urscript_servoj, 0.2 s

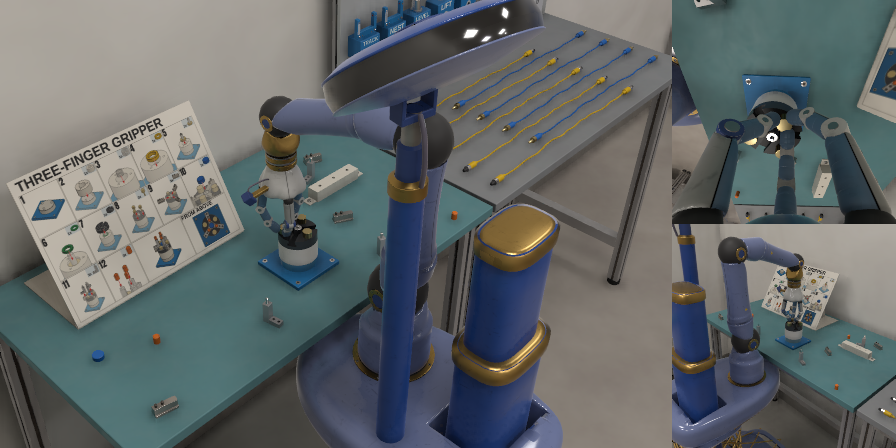R joints 3 -12 6 123 1 70 31, 340 18 106, 0 -1 -100, 88 -47 0, 12, tips 0 -14 146, 14 4 146, -9 10 146. Torso joints 389. Base. Camera -679 967 1170, 54 -58 -61, -73 -68 1
servoj([0.0559, -0.2112, 0.1098, 2.1395, 0.0171, 1.2147, 0.5361])
rq_move(234)
set_thumb([0.000, -0.014, 0.146])
set_index([0.014, 0.004, 0.146])
set_middle([-0.009, 0.010, 0.146])
set_torso([0.389])
set_base([0.000, 0.000, 0.0000])

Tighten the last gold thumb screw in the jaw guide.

servoj([0.0133, -0.2111, 0.0747, 2.1376, 0.0091, 1.2148, 0.2332])
rq_move(227)
set_thumb([0.001, 0.005, 0.135])
set_index([-0.017, -0.003, 0.127])
set_middle([0.009, -0.015, 0.128])
